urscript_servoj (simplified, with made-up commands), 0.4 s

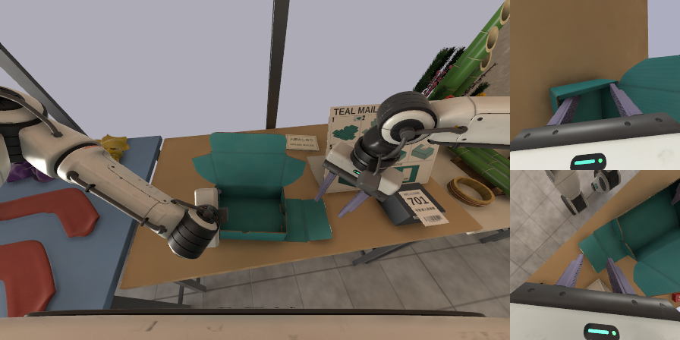R joints 110 54 -114 125 -83 74 -71, 366 -200 141, 0 7 -100, 67 74 6, 57. L joints 93 23 -127 133 34 -86 38, 406 119 57, 62 7 -78, 78 4 62, 73. Torso joints 357. Base. Head 0 50. Camera 144 0 542, 64 0 -76, 0 -100 0
right: servoj([1.9224, 0.9478, -1.9868, 2.1815, -1.4480, 1.2847, -1.2394])
right: rq_move(142)
left: servoj([1.6258, 0.3997, -2.2165, 2.3185, 0.5912, -1.4948, 0.6655])
left: rq_move(109)
set_torso([0.357])
set_base([0.000, 0.000, 0.0000])
set_head([0.0005, 0.8725])

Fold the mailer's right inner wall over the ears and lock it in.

right: servoj([1.9256, 1.0809, -2.0472, 2.1230, -1.4819, 1.3054, -1.8877])
left: servoj([1.6237, 0.4222, -2.2174, 2.2880, 0.6303, -1.4181, 0.6222])
left: rq_move(116)
set_torso([0.355])
set_base([0.000, 0.000, 0.0002])
set_head([0.0031, 0.8721])
